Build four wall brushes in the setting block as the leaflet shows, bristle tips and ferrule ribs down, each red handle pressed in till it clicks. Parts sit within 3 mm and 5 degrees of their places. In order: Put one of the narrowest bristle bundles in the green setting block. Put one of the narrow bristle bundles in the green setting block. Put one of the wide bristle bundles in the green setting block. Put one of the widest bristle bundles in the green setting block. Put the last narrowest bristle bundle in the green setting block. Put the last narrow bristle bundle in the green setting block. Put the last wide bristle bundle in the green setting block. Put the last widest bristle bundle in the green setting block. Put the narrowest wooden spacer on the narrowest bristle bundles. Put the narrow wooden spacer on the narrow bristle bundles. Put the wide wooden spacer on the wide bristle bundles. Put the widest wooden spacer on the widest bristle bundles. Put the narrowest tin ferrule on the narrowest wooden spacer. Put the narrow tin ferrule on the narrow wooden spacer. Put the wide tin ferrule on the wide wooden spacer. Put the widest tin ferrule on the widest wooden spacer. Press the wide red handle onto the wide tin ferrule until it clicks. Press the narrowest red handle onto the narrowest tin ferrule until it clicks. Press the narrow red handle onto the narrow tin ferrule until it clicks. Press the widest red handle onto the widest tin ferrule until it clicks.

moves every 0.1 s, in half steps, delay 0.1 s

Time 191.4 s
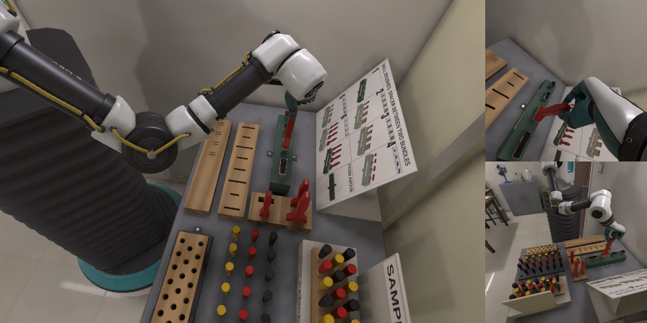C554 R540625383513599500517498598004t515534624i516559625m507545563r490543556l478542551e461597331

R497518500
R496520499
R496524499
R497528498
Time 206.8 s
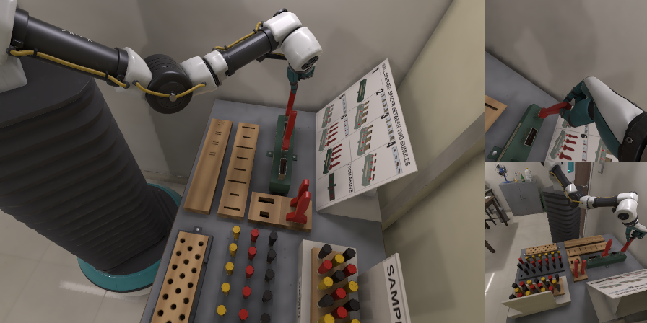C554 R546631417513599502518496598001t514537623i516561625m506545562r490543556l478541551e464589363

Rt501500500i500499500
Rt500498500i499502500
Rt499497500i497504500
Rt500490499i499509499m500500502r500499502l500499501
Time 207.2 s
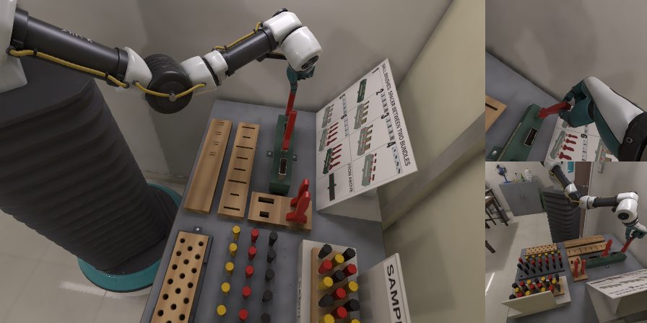C554 R546631417513599502518496598004t515535624i517563626m506545562r490543556l478541551e464589363

Rt500488500i498509499m500499507r500497503l501497503
R497496500t500492501i499504500m500498508r500499505l500498505
Ri499499500m500499507r500499503l500499503
R497480500i500498500m500500505r500500502l500500502
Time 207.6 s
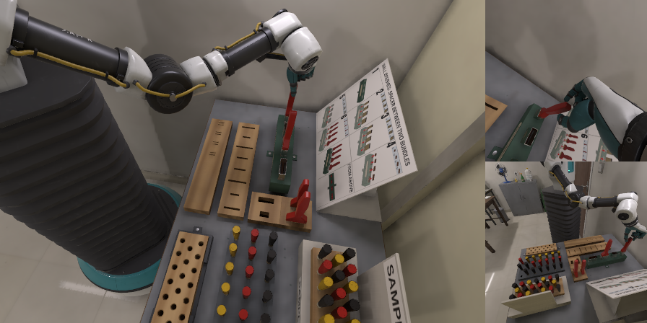C554 R546631417513599502518496598019t515524624i515572625m506543569r490541559l479539554e464589364

R497450500m500500502r500500502l501500502
R498432493500506500500m500500502r500500502
R498438480500516500500i500499500m500501502r500500502
R497454465499528502500r500500502l500500502
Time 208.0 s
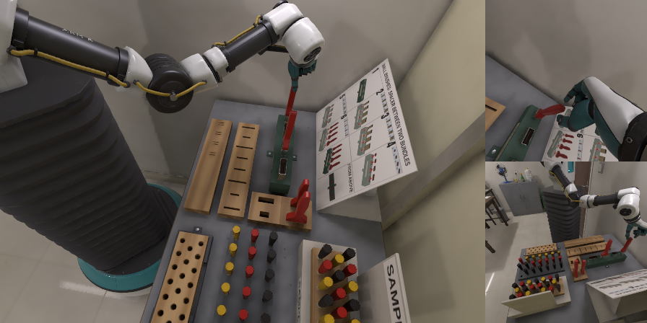C554 R546625416513599502519496598018t514524625i515570625m507543573r490541562l479539557e464588363

R497466452499538502500r500500502
R499472439499544502500r500500502
R501478427497546500500l500500501
R501484420497544500500r500499501
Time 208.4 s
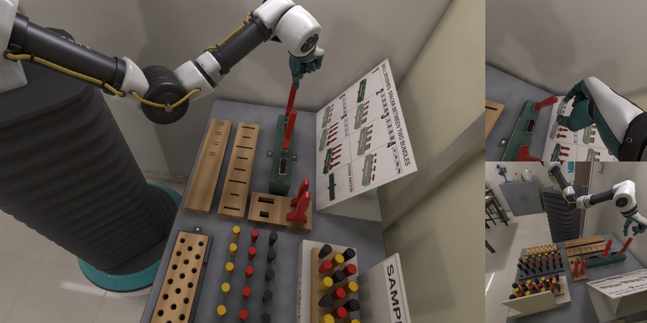C554 R546618408512599498541496591018t514524625i515570625m507544574r490541565l479539559e461593358

R500490412497544500500
R500494406499544502500
R500496402499546502500
R501496397499546502500
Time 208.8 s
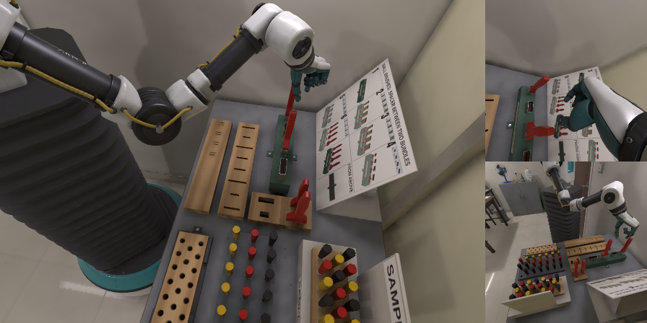C554 R546616391511599494565498576018t514524625i515570625m507544574r490540566l478539560e459598348

R503496396497544500500
R501496394497544500500
R500498399497544500500
R500506402497544500500
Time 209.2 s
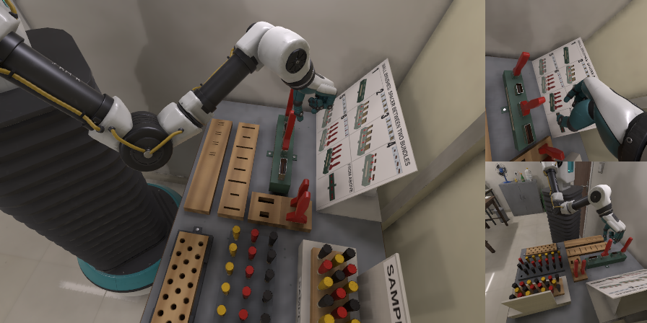C554 R547616371508599490585499553018t514524625i515570625m507544574r490540566l478539560e457601333

R501518407497546500500
R502534413499546502500
R501550420499546502500
R501560427497544500500
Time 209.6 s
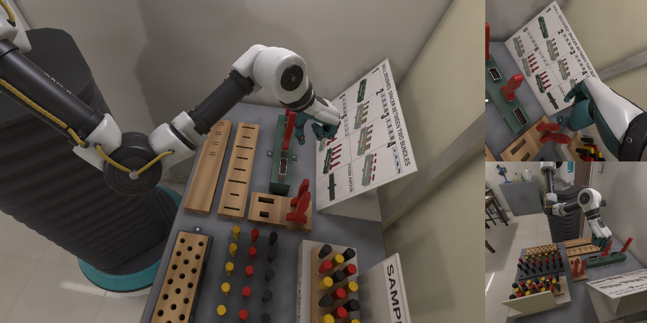C554 R547619353504599488597500526018t514524625i515570625m507544574r490540566l478539560e454600321

R501562440497544500500
R500554454498542499500
R499540472498538499500
R498540486498526499500
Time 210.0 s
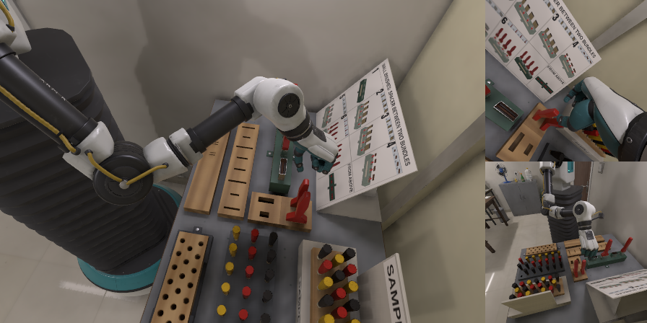C554 R548631340499599487600500497018t514524625i515570625m507544574r490540566l478539560e451602318

R498554496
R497558500499504502500
R497544500
R497520500
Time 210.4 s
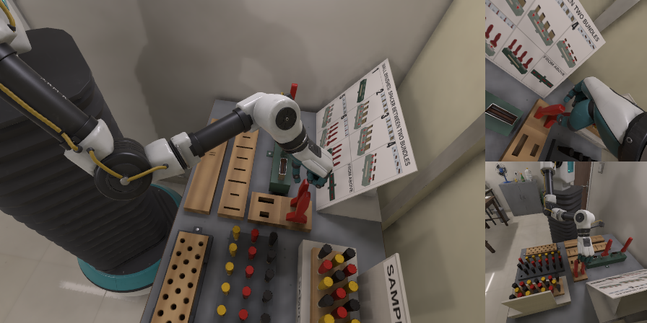C554 R547641338497599486599500485018t514524625i515570625m507544574r490540566l478539560e449604321

R497506500
hold
hold
hold
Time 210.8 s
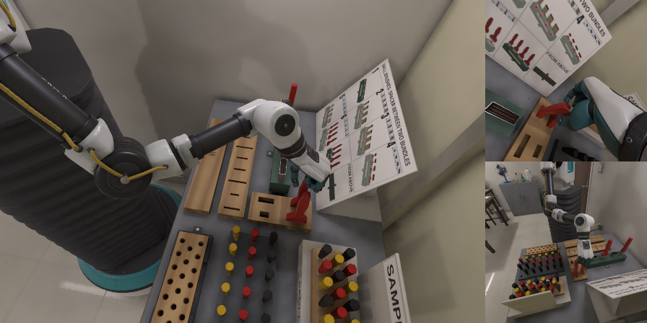C554 R547644338497599486599501485018t514524625i515570625m507544574r490540566l478539560e448605322

R499496502t500506500i500495500
hold
R499496504t500506500i500495500
R498496503t501505500i501495500
Rt501505500i501495500
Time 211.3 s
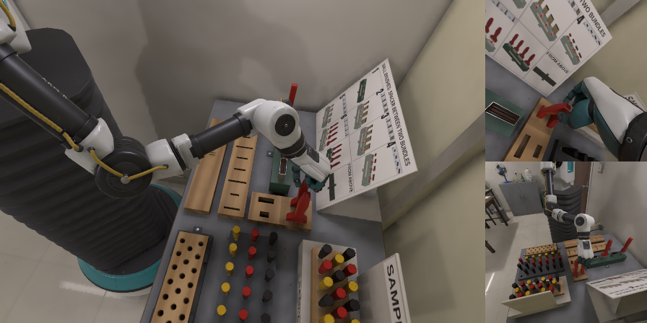C554 R548644338497599486599501485009t515530625i515564625m507544574r490540566l478539560e448605322

Rt500505500i500495500
Rt500501500i500499500
Rt502517494i503484494m500500498r500500499l501500499
Rt504532485i506469485m500500497r500500497l501500497
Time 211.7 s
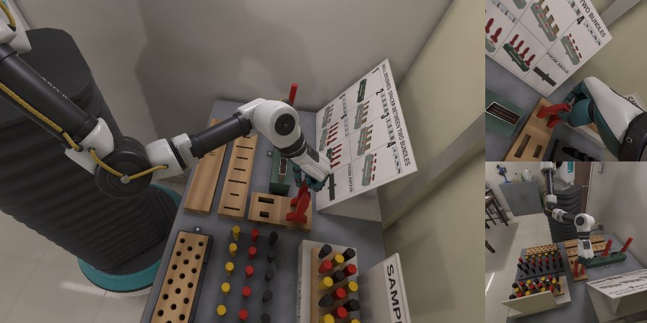C554 R547644338497599486599501485005t515532625i515561626m507544575r490540566l478539560e448605323

Rt506542476i508460475m500500497
Rt506540477i508461476m500500497r500500497l501500497
Rt505540477i508460475m500500497r500500497l501500497
R497482500m500500497r500500497
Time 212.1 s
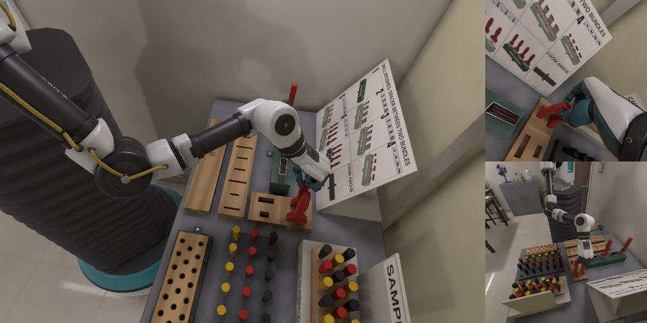C554 R548644338497599486599501485002t515536624i516560625m507544571r490540562l479539556e448605323

R499456502m500500497r500500497l500500498
R505428506500494500500
R517410518500480500500t506539478i509459475m500500497r500501498l500501498
R528408532500468500500
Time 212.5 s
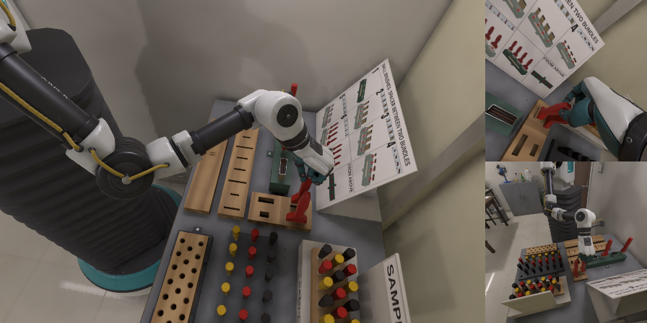C554 R548636339498599486599500487001t515536624i516561625m507544567r491540559l479539553e450604321

R538416545500460500500m500500497r499501498
R544432554500456500500
R549448564500454500500m500501498r499501499l500501499
R546464571500454500500
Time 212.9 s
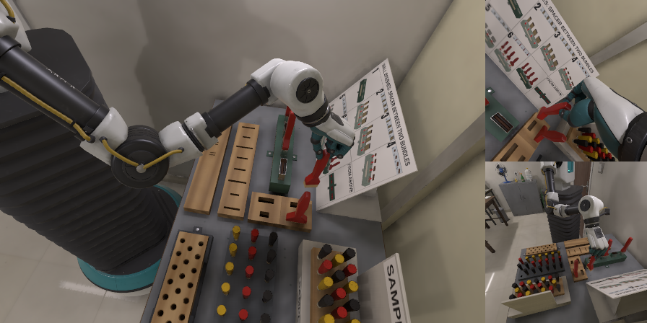C554 R556622347501599486599501513002t515536624i515561625m507544564r490541557l479540552e458598324

R540478576501456498500
R530486582501456498500r500502499l500501499
R522492583501456498500
R508494585501454498500
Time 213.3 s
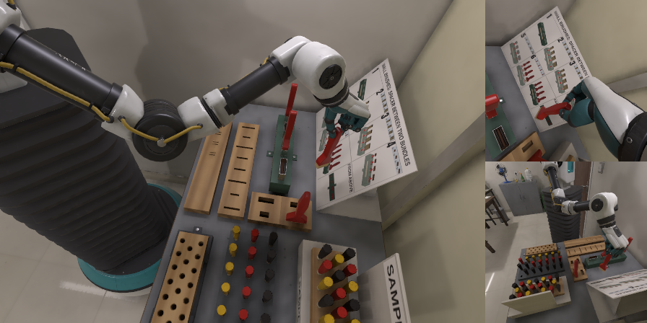C554 R564619362505599487591501542002t515536624i515561625m507545563r490542556l478541551e465593336

R496496583501454498500
R482496582500456500500
R470494581500456500500
R456498580500454500500
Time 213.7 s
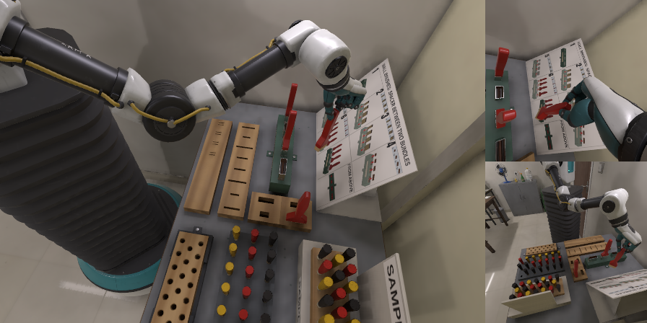C554 R564619378509599489575501567002t515536624i515561625m507545563r490543556l478542551e468589345

R448500574501454498500
R440504567502456501500
R438506561502456501500
R440508552500456500500
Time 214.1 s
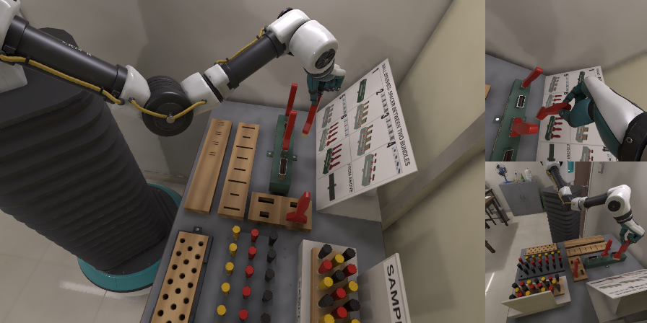C554 R555619392512599492552500586002t515536624i515561625m507545563r490543556l478542551e466591350

R443510544500454500500
R453508534500456500500
R467504523502462501500
R479502511502472501500
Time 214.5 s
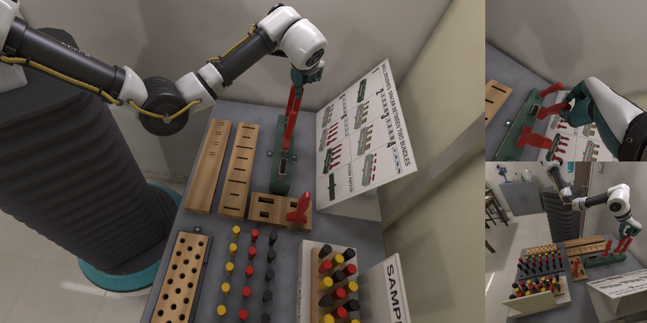C554 R545622400514599496525501597002t515536624i515561625m507545563r490543556l478542551e463593352

hold
R494496501500494500500
hold
hold
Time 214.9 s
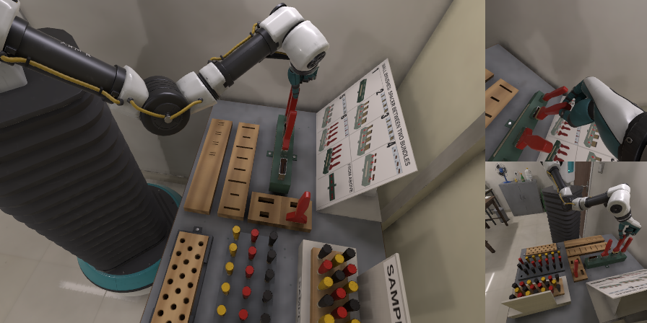C554 R543622401514599498515500599002t515536624i515561625m507545563r490543556l478542551e464593352

R498504499504504501500
R497510498506504502500
R495518496506504502500
R496520499
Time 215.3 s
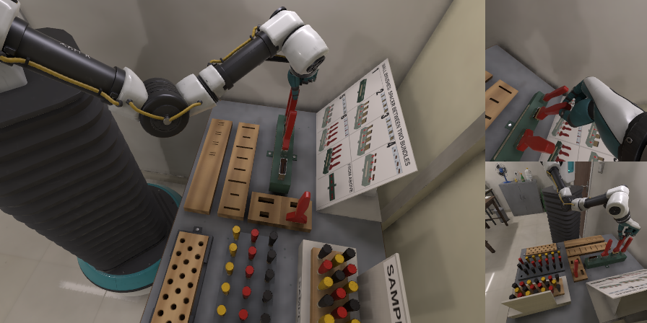C554 R543624401513599500516498599002t515536624i515561625m507545563r490543556l478542551e463593351

hold
R496504502
hold
hold
hold
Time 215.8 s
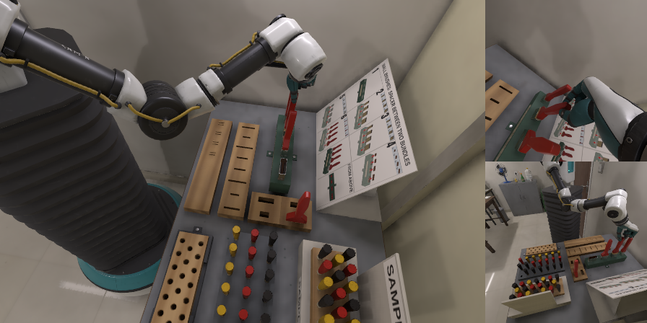C554 R543627401512599501517497599002t515536624i515561625m507545563r490543556l478542551e463594350

R497504500
R497514500
R497520500
R497518500
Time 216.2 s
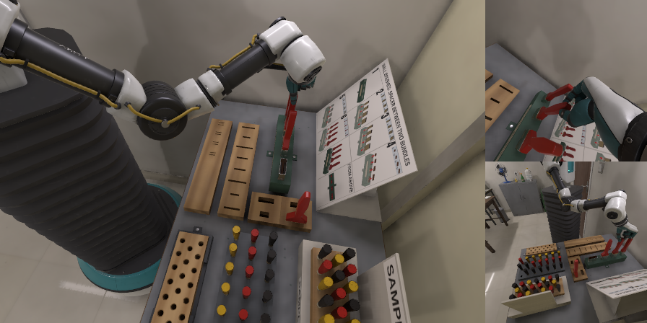C554 R543629401512599501517497598002t515536624i515561625m507545563r490543556l478542551e462594350

R496520499
R496526499
R497530498t507538479i510458474
R497532498t507539478i509459476
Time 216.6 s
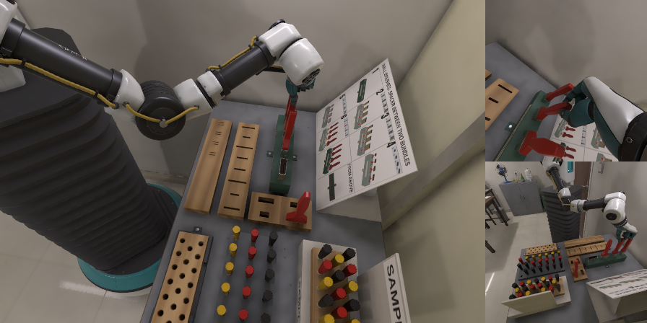C554 R543629401514599502517496598002t514537623i515561625m507545563r490543556l478542551e462595350

R496532499
R497530500
R497518500
R497506500
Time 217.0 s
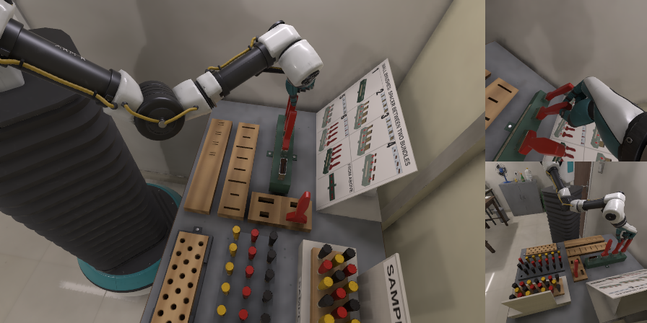C554 R543629401514599502517496598002t514537623i515562625m507545563r490543556l478542551e462595350

R497492500
R497482500
R497480500
hold
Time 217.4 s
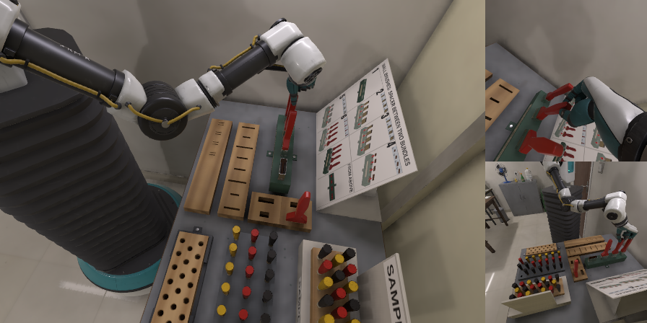C554 R544628401512599501517497598002t515537623i515562625m507545563r490543556l478542551e462594350

hold
R494494501
hold
R497502500
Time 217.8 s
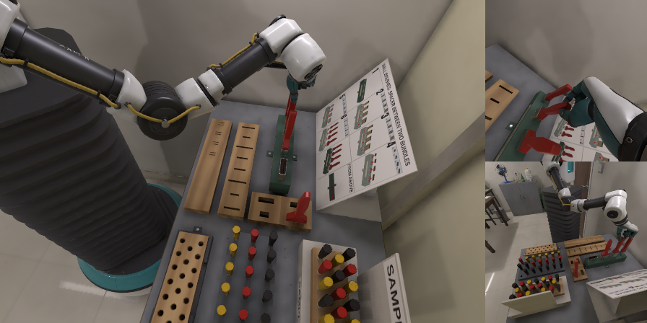C554 R543627401513599501517497598002t515537623i515562625m507545563r490543556l478542551e463594350

R497512500
R497514500
R497508500
hold
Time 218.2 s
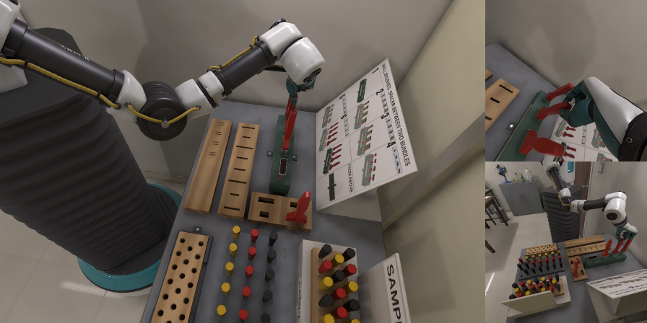C554 R543629401513599501517497598002t515537623i515562625m507545563r490543556l478542551e462595350

hold
Rt502521491i504477491
Rt500501500i500499500
Rt500498500i500502500
Rt501497500i500504500
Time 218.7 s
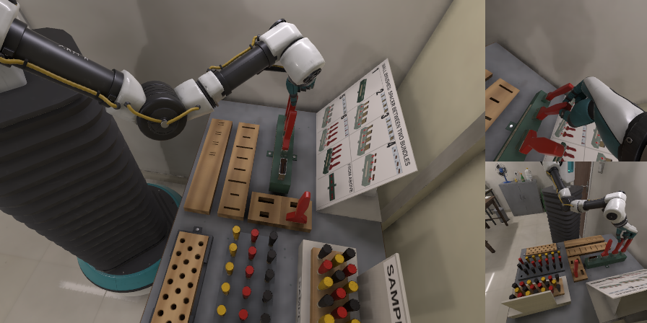C554 R543629401513599501517497598003t514535624i515562626m507545563r490543556l478542551e462594350

Rt501489500i500509500m500500502r500499502l500499501
Rt501488500i500509499m500498506r500500504l501498505
Rt500493500i500503499m500500506r500499503l500499504
Ri500499500m499500506r500498506l501498504
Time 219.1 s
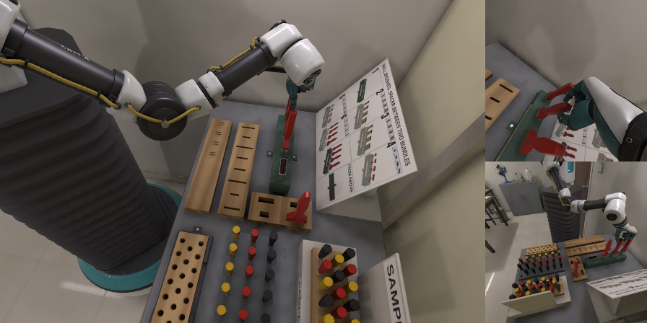C554 R543630401512599501517497598017t515526624i515571625m507545566r490542558l478540552e462595350

R496480502m499500505l500499504
R497450500m500499504r500501503l501500504
R497436500500506500500i500499500m500500502r500500502
R497448500500518500500m500500501r500500502
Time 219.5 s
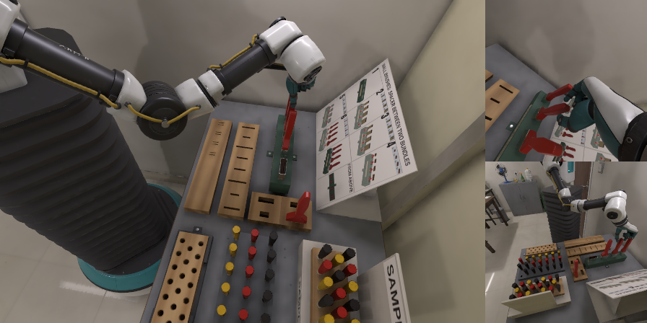C554 R543626401512599501517497599018t515524624i515570625m506544573r490541564l478539558e463594350

R496470499500530500500m500500501l500500501
R497480498498538499500r500499501
R499484484498544499500
R499488469499546502500
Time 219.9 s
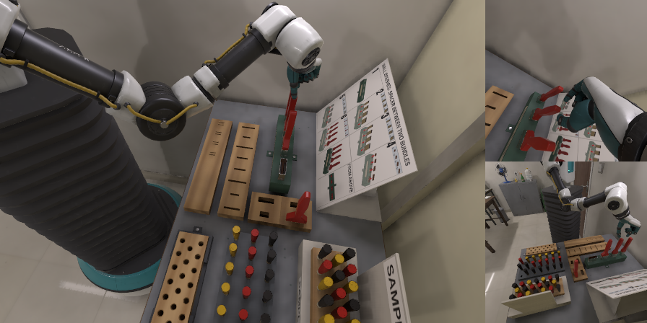C554 R543619400513599499533497594018t515524624i515570625m506544574r490541566l479539560e461596351

R499492446499546502500
R500494429497544500500
R502494413498544499500
R502496403498544499500
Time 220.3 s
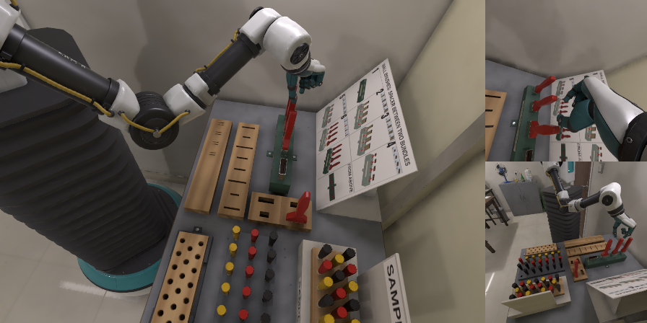C554 R543618391511599494559498580018t515524624i515570625m506544574r490540566l479539560e457600346

R503496396499546502500
R503496391499544502500
R504496387497546500500
R502498383497544500500
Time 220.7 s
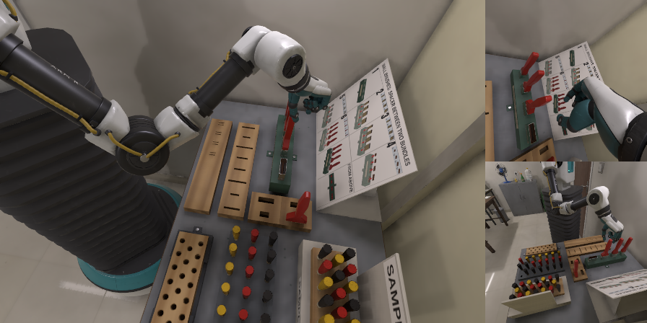C554 R544618372508599491580499559018t515524624i515570625m506544574r490540566l479539560e455601331

R501502384497546500500
R502510387500544500500
R503522396500546500500
R503534401497544500500
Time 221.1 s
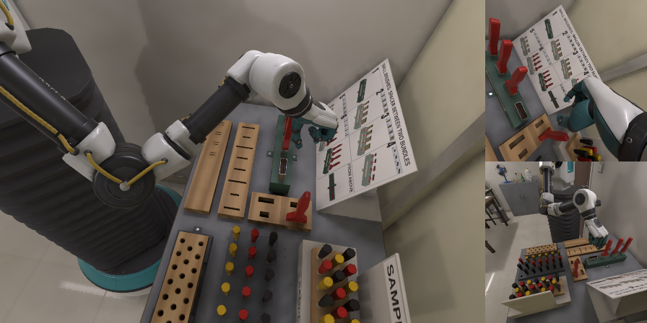C554 R545619349505599488594499533018t515524624i515570625m506544574r490540566l479539560e453598312

R503540414497546500500
R502542428497544500500
R502536446497544500500
R499528462497538500500
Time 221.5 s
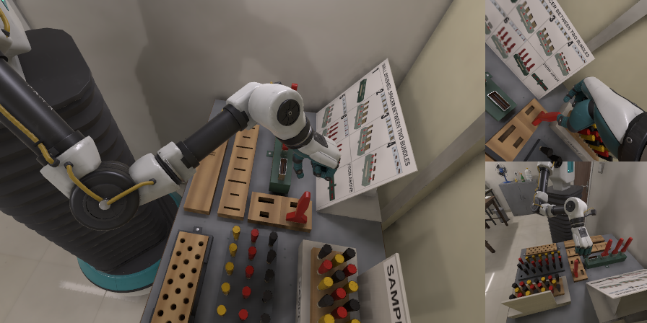C554 R546626332501599487600500504018t515524624i515570625m506544574r490540566l479539560e450596303

R499532482500528500500
R499550494500514500500
R498558499
R499542502
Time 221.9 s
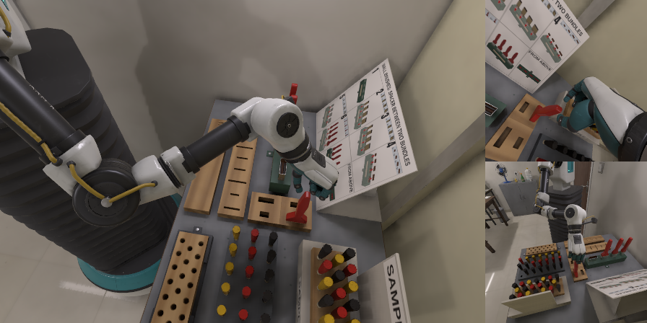C554 R546634327498599487599500485018t515524624i515570625m506544574r490540566l479539560e449599307

R497520500
hold
R497500500
hold
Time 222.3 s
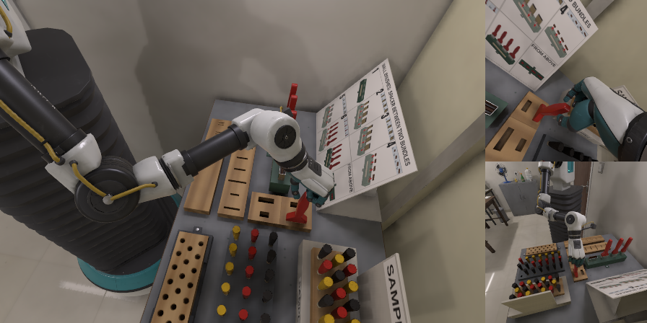C554 R546640327498599486599500485018t515524624i515570625m506544574r490540566l479539560e447601309

hold
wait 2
R500496503
hold
hold
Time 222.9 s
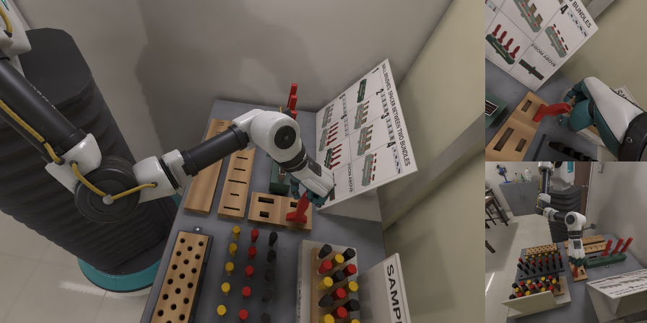C554 R546640327498599486599500485018t515524624i515570625m506544574r490540566l479539560e447601309

hold
Rt500504501i500495500
R496496502
Rt500504500i500495500
Rt500506500i500495500
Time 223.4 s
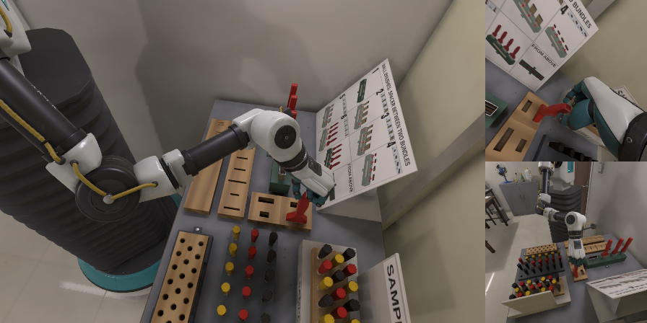C554 R546640327498599486599500485013t515527625i515566625m506544574r490540566l479539560e447601309

Ri500495500
Rt500504500i500495500
Rt500501500i500498500
Rt502517494i503484494m500500499r500501499l500500499
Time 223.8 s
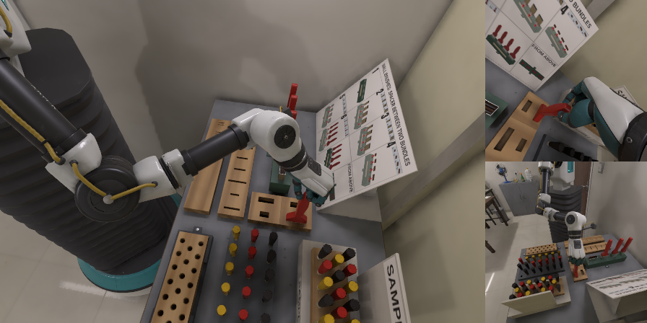C554 R546640327498599486599500485007t515531625i515562626m506544574r490540566l479539560e447601309

Rt504532486i506469485m500500497r500500497l500500497
Rt506542477i509460476l501500497
Ri508461476m500500497r500500497
Rm500500497r500500497l501501498
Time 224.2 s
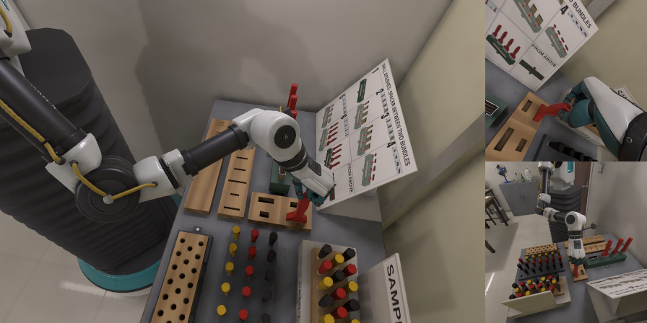C554 R546640327498599486599500485003t515534624i516560625m506544571r490540563l479539557e447601309

R497492500t505540478i509460476m500500497r500500497l501500498
R497470500i509460475m500500497r500500497l500500498
R499442502500498500500m500500497r500500497l500500498
R497416508500488500500
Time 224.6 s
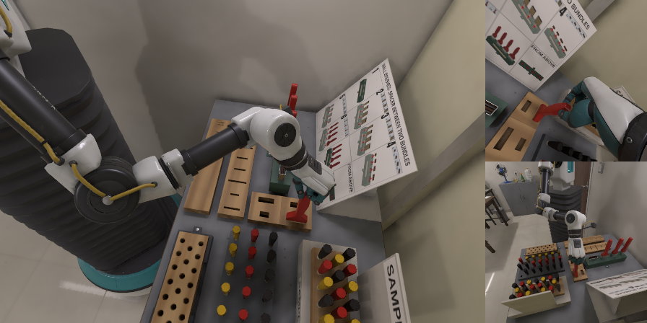C554 R546638327498599486599500485003t515534624i516560625m507544568r490540560l479540554e447601308

R495408514500474500500m500500497r500501498l500501498
R491414521500464500500
R492426527500458500500m500500497l500501498
R490440533500456500500m500501498r499501499
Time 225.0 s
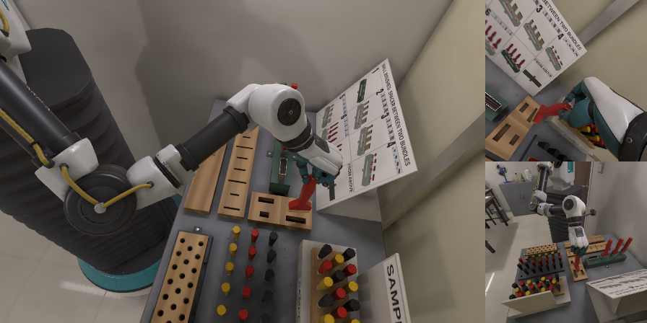C554 R545622330501599486600500502003t515534624i516560625m507544565r490541557l479541552e450594300

R489456537500454500500
R487472540502454501500
R488482544502454501500r500502499l500501500
R487490546502456501500
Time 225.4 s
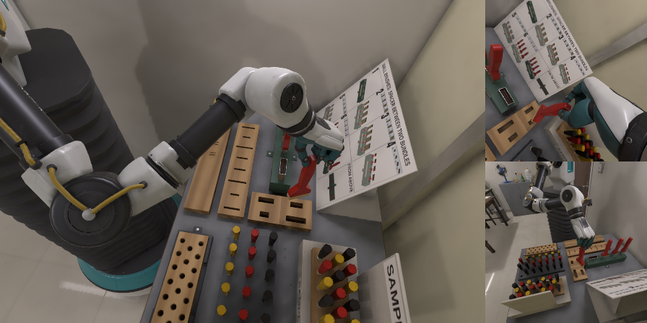C554 R543615336504599487595500531004t515534624i516560625m507545563r490541557l478541551e452588294

R488494549500456500500
R485498549500454500500
R486498550500454500500
R485496549500454500500
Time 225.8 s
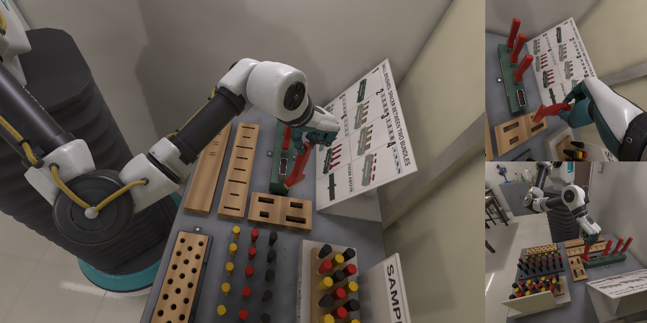C554 R541614345508599488581500558004t515534624i516560625m507545563r490543556l478542551e453588294

R486496547502456501500
R486500545502456501500
R488502541502456501500
R488506539501454498500
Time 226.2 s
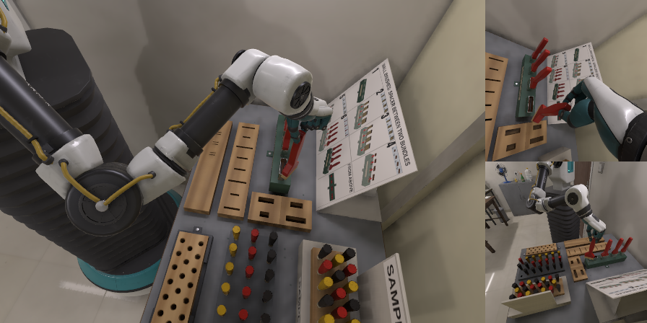C554 R539615354510599491561501579004t515534624i516560625m507545563r490543556l478542551e455589298

R489508537501454498500
R489510530500456500500
R493508525500456500500
R494506518500460500500
